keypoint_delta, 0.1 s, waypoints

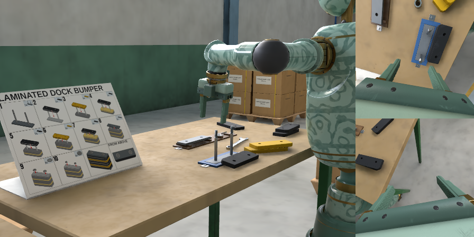R 721 256 2129, -57 82 8, 14 0 99, 110. L 117 245 1427, -6 99 14, 77 14 -62, 73. Base. Camera 403, 0 17 98, 100 0 0

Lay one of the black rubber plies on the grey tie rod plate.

R499501500501501501501500501 L503496505489502489489500489 B500500500
